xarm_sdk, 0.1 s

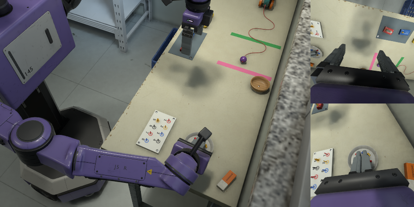R 695 -24 22, 4 79 -61, 100 -5 0, 6. L 558 235 156, 0 0 -100, 0 100 0, 94. Camera 745 -421 740, -26 53 -81, 90 43 0
right.set_servo_cartesian([694.9, -24.0, 22.4, -179.9, -52.5, 86.8])
right.set_gripper_position(50)
left.set_servo_cartesian([557.8, 235.3, 156.3, 180.0, 0.0, -180.0])
left.set_gripper_position(850)

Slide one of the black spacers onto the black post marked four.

right.set_servo_cartesian([695.0, -23.9, 25.2, -179.9, -52.3, 86.8])
right.set_gripper_position(48)
left.set_servo_cartesian([558.1, 235.5, 156.2, 180.0, 0.0, -180.0])
